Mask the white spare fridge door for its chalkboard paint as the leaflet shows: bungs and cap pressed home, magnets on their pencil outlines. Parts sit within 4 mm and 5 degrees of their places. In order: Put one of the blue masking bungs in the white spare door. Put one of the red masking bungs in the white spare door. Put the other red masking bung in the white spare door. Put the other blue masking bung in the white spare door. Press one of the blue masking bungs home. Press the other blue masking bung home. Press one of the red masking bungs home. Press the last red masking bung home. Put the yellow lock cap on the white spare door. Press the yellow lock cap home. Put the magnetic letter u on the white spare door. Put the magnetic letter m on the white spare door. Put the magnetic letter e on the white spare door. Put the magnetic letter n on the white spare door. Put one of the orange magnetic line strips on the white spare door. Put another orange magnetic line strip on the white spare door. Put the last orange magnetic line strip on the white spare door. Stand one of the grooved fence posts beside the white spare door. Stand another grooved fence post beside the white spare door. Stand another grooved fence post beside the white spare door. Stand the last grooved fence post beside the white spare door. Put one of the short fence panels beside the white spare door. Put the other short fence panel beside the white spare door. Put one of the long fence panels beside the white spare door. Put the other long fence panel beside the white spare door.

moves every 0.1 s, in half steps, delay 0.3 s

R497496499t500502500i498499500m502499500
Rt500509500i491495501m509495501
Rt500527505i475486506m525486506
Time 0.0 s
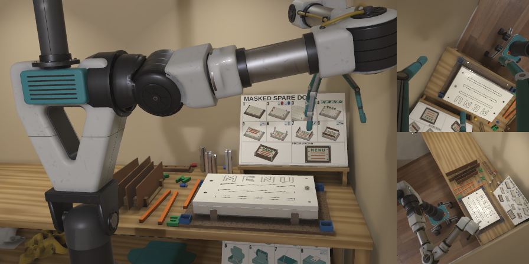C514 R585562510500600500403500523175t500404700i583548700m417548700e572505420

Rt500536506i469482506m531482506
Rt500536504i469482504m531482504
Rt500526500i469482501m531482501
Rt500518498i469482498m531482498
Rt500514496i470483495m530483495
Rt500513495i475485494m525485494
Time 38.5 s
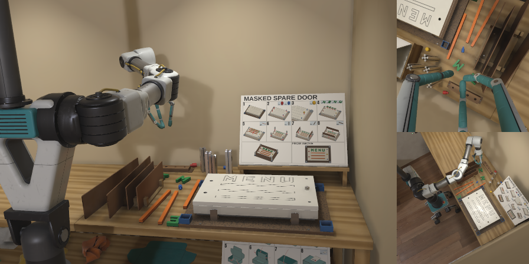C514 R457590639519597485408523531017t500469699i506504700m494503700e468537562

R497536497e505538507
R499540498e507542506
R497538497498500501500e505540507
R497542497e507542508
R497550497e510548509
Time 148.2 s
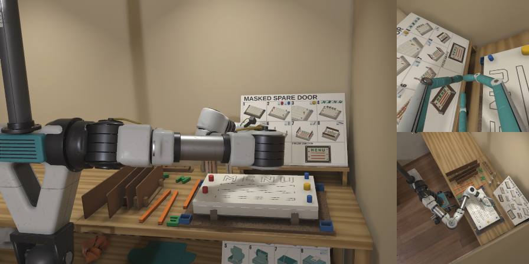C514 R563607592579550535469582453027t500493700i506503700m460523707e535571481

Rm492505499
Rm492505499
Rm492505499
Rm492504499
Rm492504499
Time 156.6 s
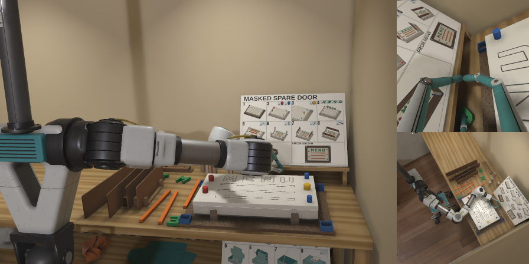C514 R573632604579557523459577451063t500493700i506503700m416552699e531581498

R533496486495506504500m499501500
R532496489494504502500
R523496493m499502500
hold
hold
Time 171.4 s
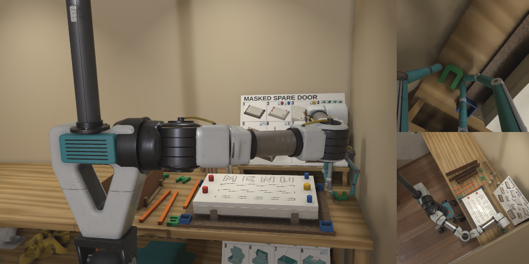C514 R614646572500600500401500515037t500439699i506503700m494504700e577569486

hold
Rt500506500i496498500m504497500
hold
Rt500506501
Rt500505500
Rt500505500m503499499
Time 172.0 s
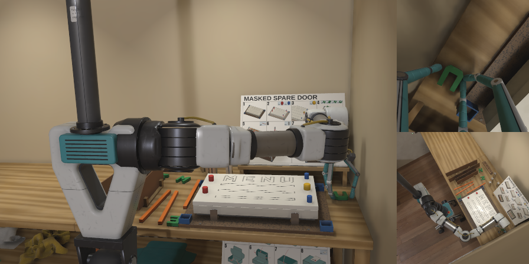C514 R614648572500600500401500515036t500441699i506503700m495503700e577570486

Rt500500499
Rt500505500i491496496m509495496
Rt500511499i484492493m516491493
Rt500515499i480489490m520489490
hold
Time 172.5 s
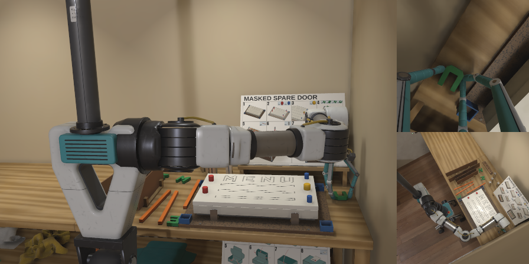C514 R614648572500600500401500515030t500447699i505502700m495502700e577570486

Rt500514499i480489491m521489491
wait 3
R497486497
R497464497
R491434499
R483406501
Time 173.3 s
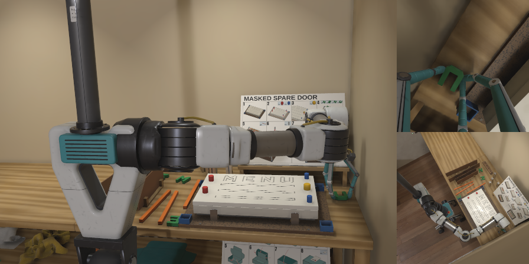C514 R614648572500600500401500515027t500449699i504501700m497501700e577570486

R466398501
R450402503500502500500
R426422504
R405442507500504500500e503484490
R387462510500506500500e502486495
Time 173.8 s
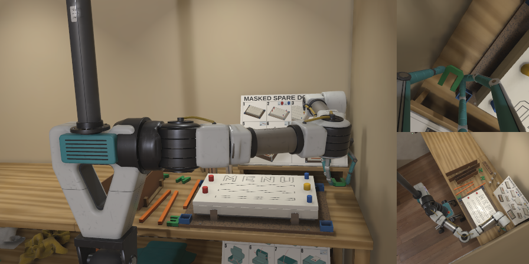C514 R611633572500600500401500515027t500449699i504501700m497501700e577566485

R376480510498506501500
R370492510498506501500
R372500509498506501500
R385500509501506502500
R404500507
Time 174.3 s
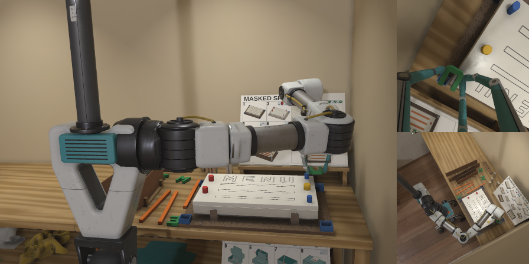C514 R587623574501600500402501519027t500449699i504501700m497501700e578563483

R429506506
R453516502
R474518500500502500500
R488512498
hold
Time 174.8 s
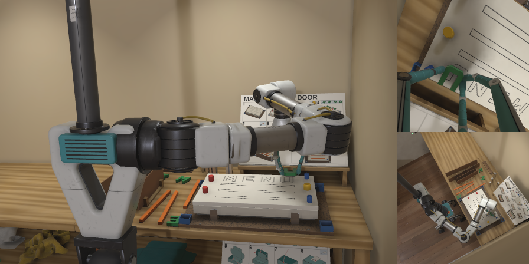C514 R568624576500600500402500522027t500449699i504501700m497501700e578564485

hold
hold
R497508499499500503500
R496518500499502503500
R496518500
hold
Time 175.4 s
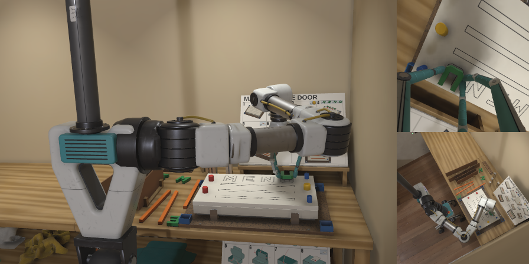C514 R566627576500600500403500523027t500449699i504501700m497501700e578565485

hold
Rt500490500i503504499m497502499
R497498499
Rt500490500
Rt500490499
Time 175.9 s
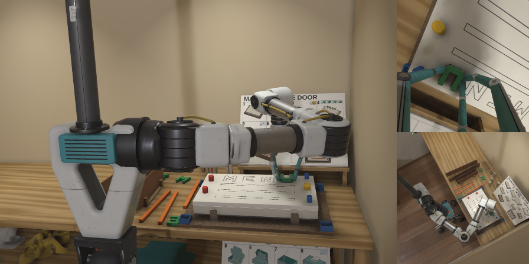C514 R566629576499600500403499524027t500449699i505501700m497501700e577566485

Rt500492500
hold
hold
Rt500499500
hold
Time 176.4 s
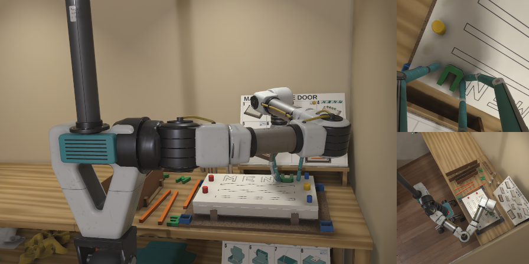C514 R566630576499600500403499524042t500433699i508505699m494503699e577566486

hold
R496496500
R494492500
R494472500
R492452501
R484442509500502500500
R472446516500504500500
R450462531500506500500e489486541
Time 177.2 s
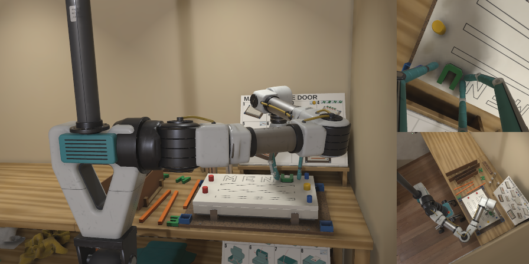C514 R566627577499600500403499524044t500431699i508505699m494503699e577566486

R431478543500506500500
R411492558500508500500
R397502566500510500500
R391506571500510500500
R389510572500510500500
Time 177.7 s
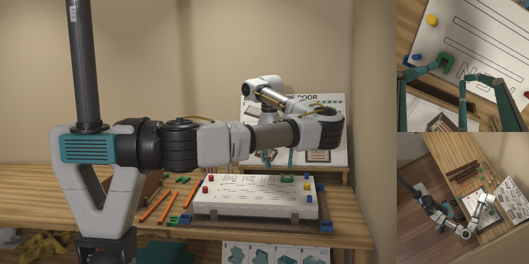C514 R557619583499600500404499527044t500431699i508505699m494503699e576563493

R389510572500510500500
R389510572502512499500e445506587
R389508572502512499500e442500585
R389508572502510499500
R389508572500510500500
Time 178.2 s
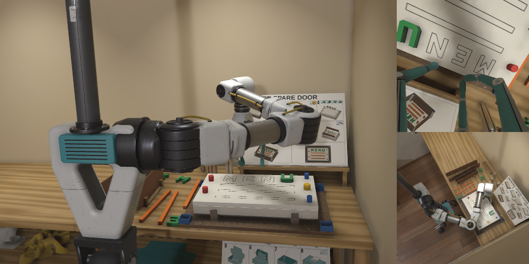C514 R534621599499600499406499534044t500431699i508505699m494503699e567564512

R389508572500510500500
R389508572502512499500
R388508570502512499500
R388508570502510499500e404498572
R389510572502510499500e396494569
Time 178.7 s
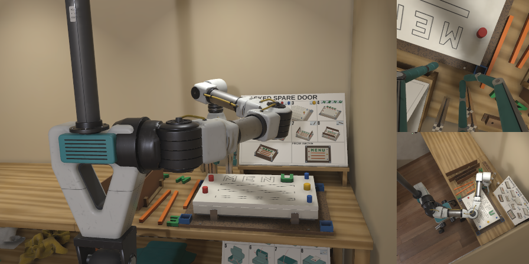C514 R510623615499600499409500542044t500431699i508505699m494503699e551565532

R389508572502510499500
R393512570502510499500
R404522561502510499500
R417534551502508499500
R440552538503506501500
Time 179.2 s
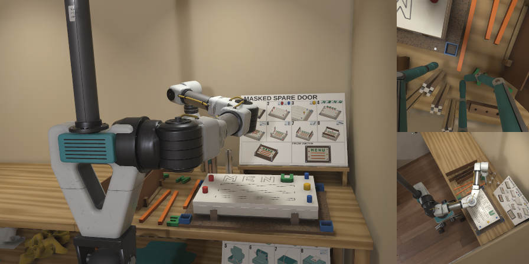C514 R484626633500600499413500550044t500431699i508505699m494503699e524564551

R457566526503504501500
R475566513
R487556505
R496534500
hold
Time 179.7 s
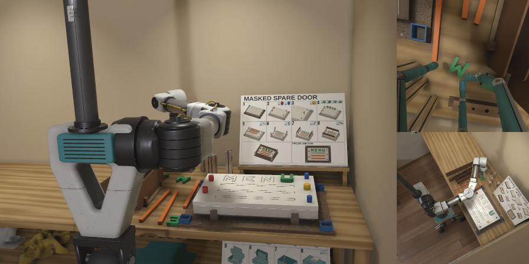C514 R471636641499600499416500554044t500431699i508505699m494503699e509567556

hold
R497498497
hold
R497500497
R496512500499500498500
R496526500
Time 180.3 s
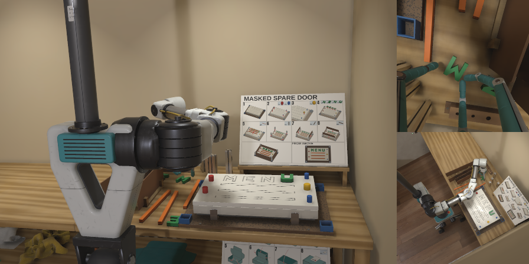C514 R470642642499600500416499554044t500431699i508505699m494503699e507572556

R496530500e486510502
R498526496e497508499
R502514495
hold
hold
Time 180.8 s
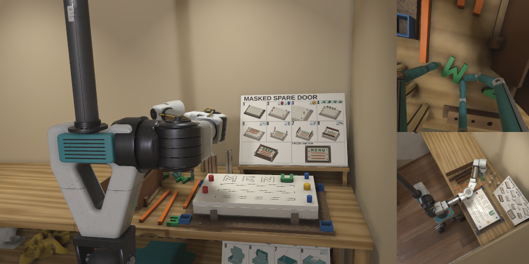C514 R470647642500600499416500554044t500431699i508505699m494503699e505573556

hold
Rt500504500i498499500m502499500
Rt500506500i497498500m504498500
Rt500506500i497498500
Rt500506500i496498500m503499500
Rt500506501i496498500
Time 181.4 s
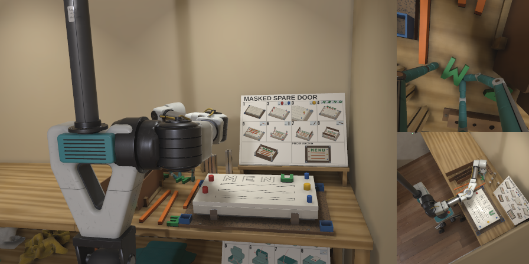C514 R470648641500600499416500554041t500433699i507504699m495502699e506574556

Rt500506501
Rt500506500
hold
Rt500504499
Rt500505500
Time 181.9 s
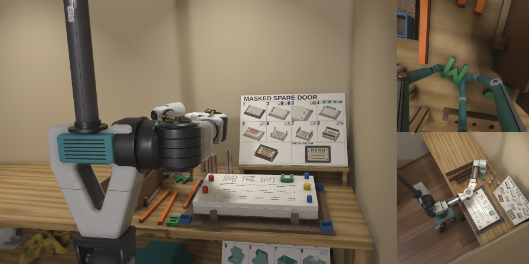C514 R470648641500600500416500554032t500444700i506503700m495501700e506573556

Rt500501500
R499496498t500505500i491495496m508496496
R499476498t500510499i485492493m515492493
R502448495t500515499i481489491m519490491
R510422483502498499500
R523414467500494500500t500515499i480490491m520490491
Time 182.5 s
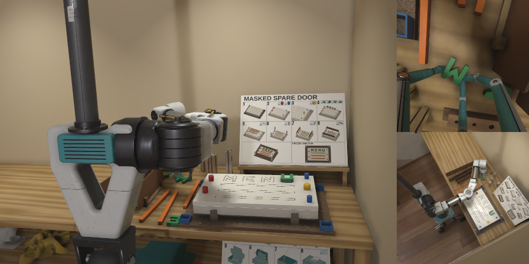C514 R470648641500600499416500554030t500447699i505503700m496502700e506573556

R545424447500490500500
R562436431500486500500e602478464
R577454414499484498500e618486449
R586464404497482499500e619492438
R590470398498480501500e618498430
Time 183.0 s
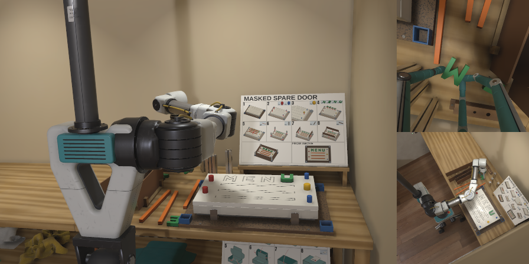C514 R476633636500600500414500551027t500449699i504502700m497501699e520567552

R590472398498480501500e612498421
R591472395498480501500e605496418
R590474398497480499500e596494413
R587474401497480499500
R579476409497482499500
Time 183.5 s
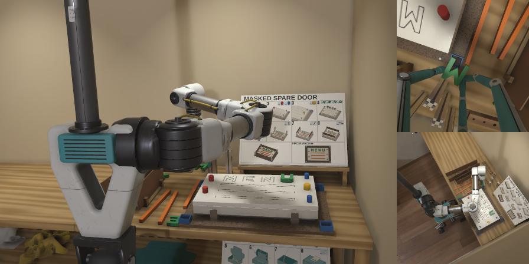C514 R495626615500600501407500538027t500449699i504502700m497501699e547566536

R565486426497486499500
R548500443497488499500
R529518464
R516532481498496501500
R505526491
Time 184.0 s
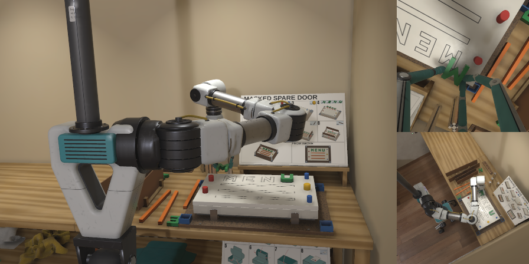C514 R513622596501600500403500525027t500449699i504502700m497501699e563565519

hold
hold
R497498497
hold
R497500499
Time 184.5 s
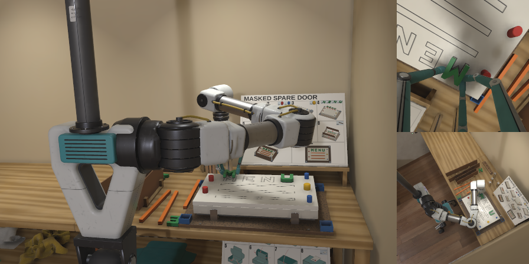C514 R516626592500600499403500523027t500449699i504502700m497501699e564567516

R496510500
R494520500
R494518500
R496508500500498500500
hold
R497500499
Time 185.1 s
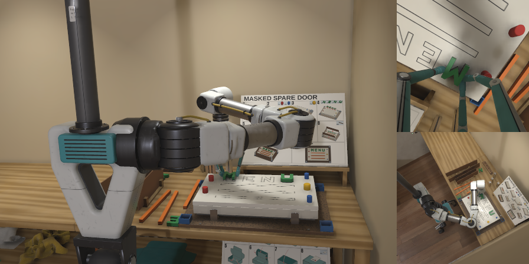C514 R516630592500600499403500523027t500449699i504502700m497501700e564569516

hold
Rt500490500i501502500m498502500
hold
Rt500490500
Rt500490499
Rt500492499i500502500
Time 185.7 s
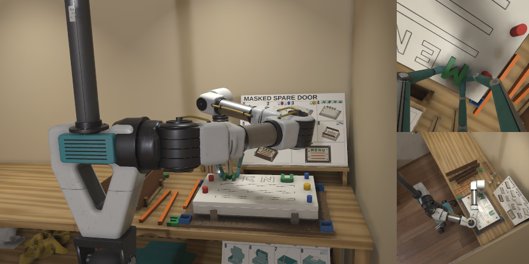C514 R516630592500600499402500522031t500445699i505502700m496501699e564569516

Rt500494500
Ri500503501m500502501
Rm499504501
Rm499505501
Rm499506501
hold
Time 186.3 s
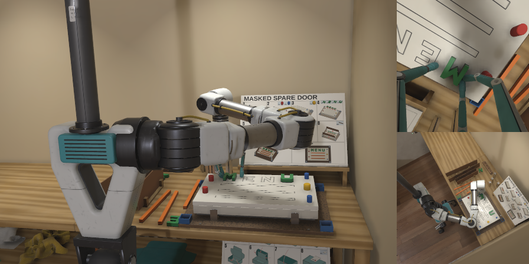C514 R516630592500600499402500522042t500431699i506504700m494503700e564569516

Ri500501501m500503501
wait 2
R496500500
R494494500
R493476499499502498500
R491454495499506498500i500499499m500496499
R486440486501514497500m500496499
R476444473501524497500e502472499
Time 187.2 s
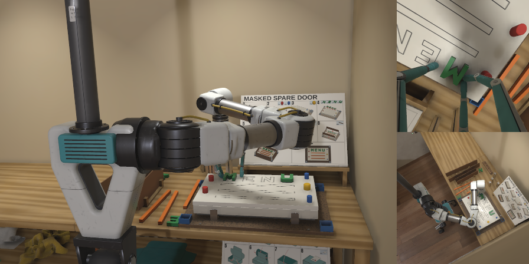C514 R516629592500600499402501522044t500431699i506505701m494507701e564568516

R459466458500540494500
R443486446499554492500t500499501
R429502434501568491500e496484506
R422510426503576490500e493474509
R418514421504582488500e491476515
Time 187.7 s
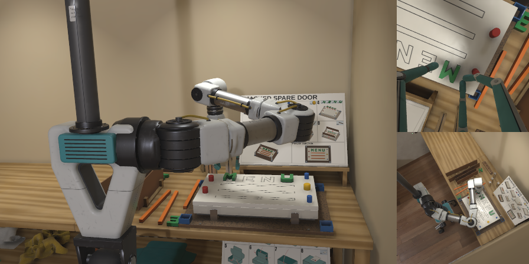C514 R511620588503600499408503539042t500431699i506503699m494503700e564564517

R415516420504582488500
R416516422506582489500e477480529
R416516422506582489500e474470532
R418516421508584488500e465472540
R418518421508582488500e462482544
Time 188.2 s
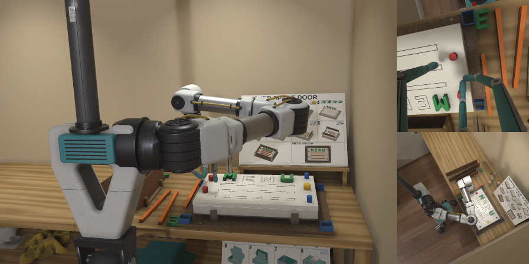C514 R495623572511599498444508583043t500430700i506503699m494503700e562560520

R424526430509576490500
R433538437509566490500
R449558450508552492500
R464572465506536493500
R478572479503522497500
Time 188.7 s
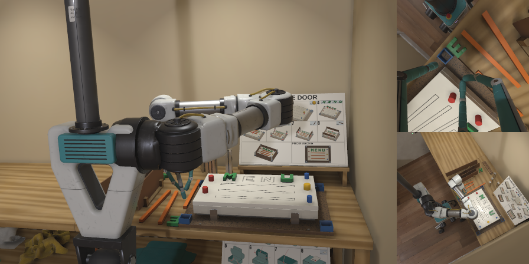C514 R478627556518598496501504600043t500430700i506503699m494503700e553555530

R488560487
R494536496
R497516499
hold
hold
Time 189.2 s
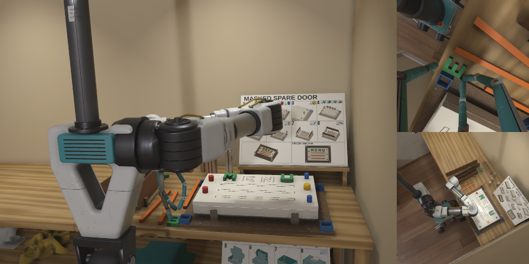C514 R472641549521598495523501597043t500430700i506503699m494503700e547563536

hold
R498510501502500499500
R498522501
R497528499
R497524497
R497516497
